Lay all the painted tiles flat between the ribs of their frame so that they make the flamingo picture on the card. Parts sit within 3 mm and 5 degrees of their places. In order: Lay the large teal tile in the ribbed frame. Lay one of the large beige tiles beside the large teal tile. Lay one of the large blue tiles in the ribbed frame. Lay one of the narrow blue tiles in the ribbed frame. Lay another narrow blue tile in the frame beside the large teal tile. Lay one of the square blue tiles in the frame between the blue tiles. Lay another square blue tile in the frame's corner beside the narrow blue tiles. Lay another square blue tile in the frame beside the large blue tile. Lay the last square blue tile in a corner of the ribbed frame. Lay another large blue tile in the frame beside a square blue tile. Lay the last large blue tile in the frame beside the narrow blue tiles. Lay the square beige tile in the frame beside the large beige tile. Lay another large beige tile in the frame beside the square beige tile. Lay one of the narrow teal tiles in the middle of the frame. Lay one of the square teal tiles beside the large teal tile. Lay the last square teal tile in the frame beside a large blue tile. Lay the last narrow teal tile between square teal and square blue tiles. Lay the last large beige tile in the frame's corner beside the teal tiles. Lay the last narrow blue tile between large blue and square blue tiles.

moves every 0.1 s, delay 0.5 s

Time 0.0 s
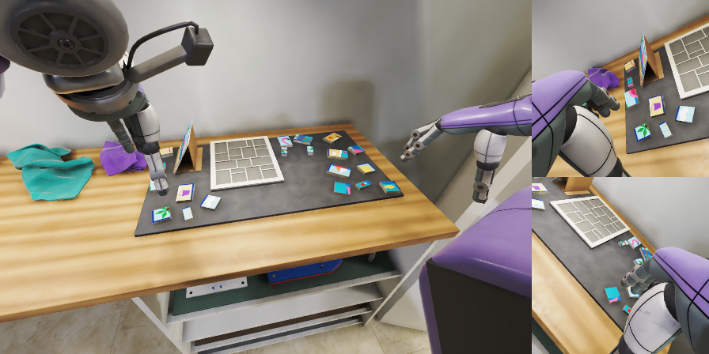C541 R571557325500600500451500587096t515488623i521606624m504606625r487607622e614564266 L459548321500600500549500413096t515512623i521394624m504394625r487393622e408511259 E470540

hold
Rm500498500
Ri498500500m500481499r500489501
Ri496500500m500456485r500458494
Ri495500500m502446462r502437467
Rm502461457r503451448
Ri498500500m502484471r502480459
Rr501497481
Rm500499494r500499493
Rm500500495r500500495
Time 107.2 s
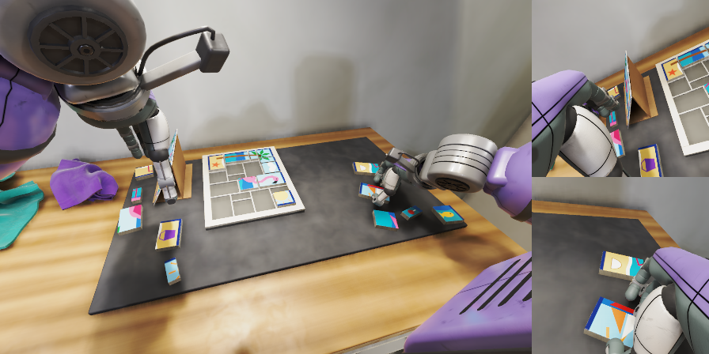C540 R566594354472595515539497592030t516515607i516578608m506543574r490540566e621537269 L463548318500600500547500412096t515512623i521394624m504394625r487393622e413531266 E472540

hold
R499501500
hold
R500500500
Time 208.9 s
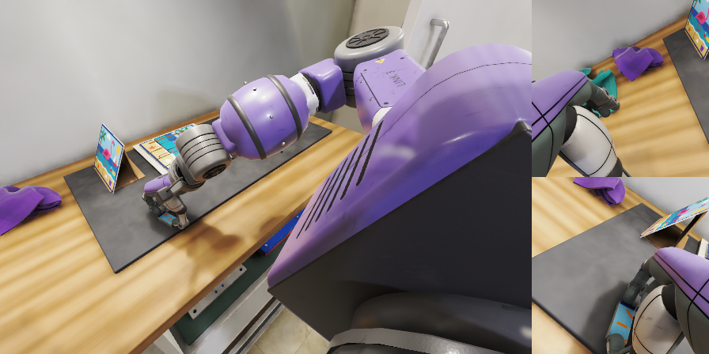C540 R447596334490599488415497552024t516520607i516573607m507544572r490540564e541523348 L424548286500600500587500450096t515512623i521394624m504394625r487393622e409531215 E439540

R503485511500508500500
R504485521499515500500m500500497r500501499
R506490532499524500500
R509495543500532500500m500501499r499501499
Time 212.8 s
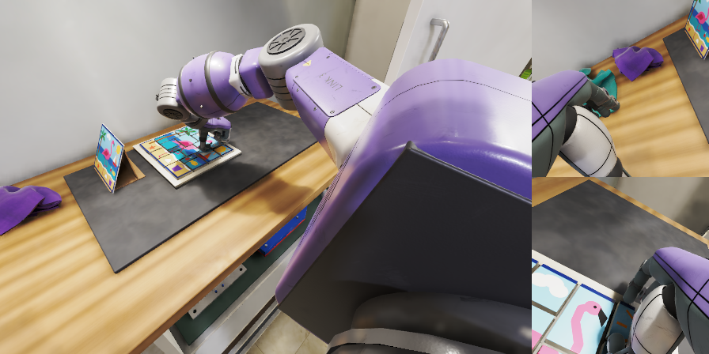C540 R462593405491599513571497570024t516520607i517573608m507545565r489542558e512523347 L424548286500600500587500450096t515512623i521394624m504394625r487393622e409531215 E439540

Rm500500506r500499505
Rt500499500m500500506r501499505
Rt499500500m500499504r501499504
Rt500500499
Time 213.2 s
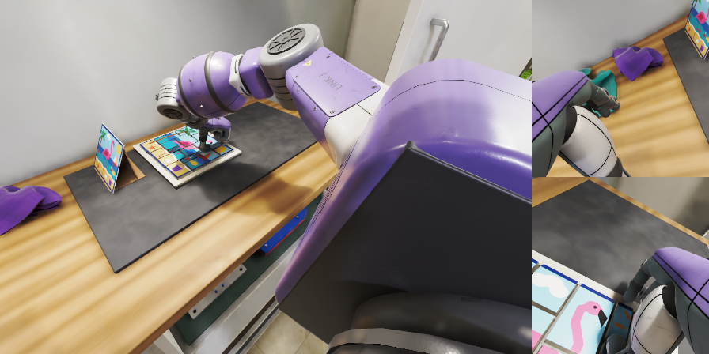C540 R462593405491599513571497570027t516518607i517575608m507545565r489542558e512523347 L424548286500600500587500450096t515512623i521394624m504394625r487393622e409531215 E439540

Rr500500501
hold
R500497500m500500501r500500501
R500491500
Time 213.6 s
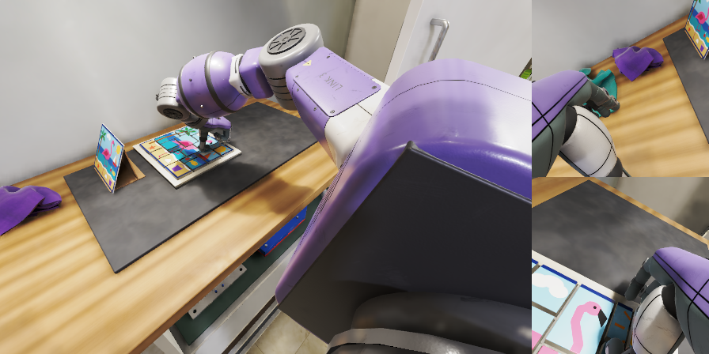C540 R462593405491599513571497570031t516515607i516578608m507544571r490541563e512523347 L424548286500600500587500450096t515512623i521394624m504394625r487393622e409531215 E439540

R500481500m499500501
R500469500
R500459499m500500501
R501452497
R505455491
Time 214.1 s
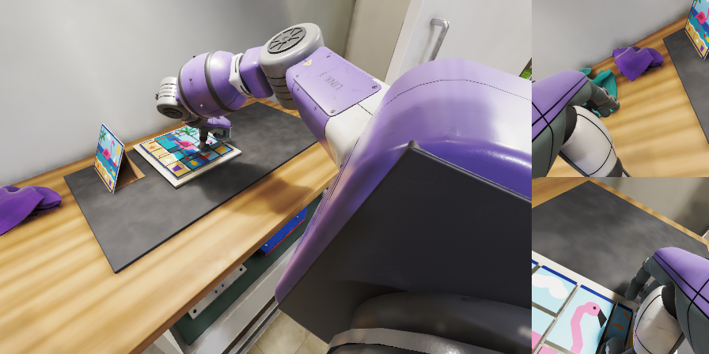C540 R462592405491599514571497570030t516516607i516578608m507543573r490540565e512523347 L424548286500600500587500450096t515512623i521394624m504394625r487393622e409531215 E439540

R510463482e521488501
R514476474
R517486467
R516495468
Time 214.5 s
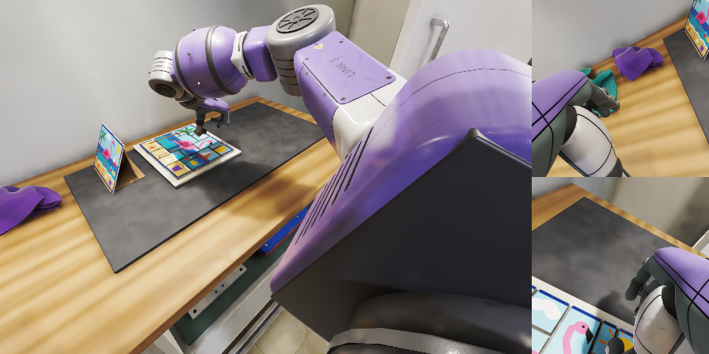C540 R462575405491599514571497570030t516516607i516578608m506543574r490540566e515515347 L424548286500600500587500450096t515512623i521394624m504394625r487393622e409531215 E439540

R512499476
R507501487
R503501495
hold
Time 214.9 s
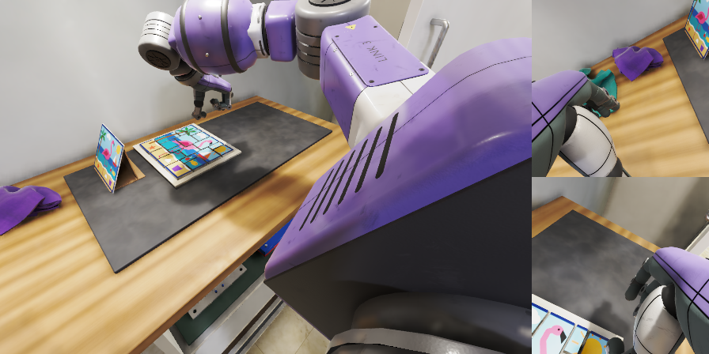C540 R467563396490599514571497570030t516516607i516578608m506543574r490540566e523511347 L424548286500600500587500450096t515512623i521394624m504394625r487393622e409531215 E439540

hold
hold
hold
hold
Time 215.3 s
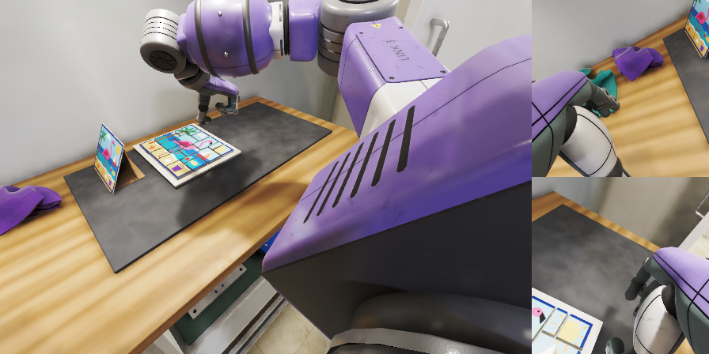C540 R471563387490599514571497570030t516516607i516578608m506543574r490540566e531511347 L424548286500600500587500450096t515512623i521394624m504394625r487393622e409531215 E439540

hold
hold
hold
hold
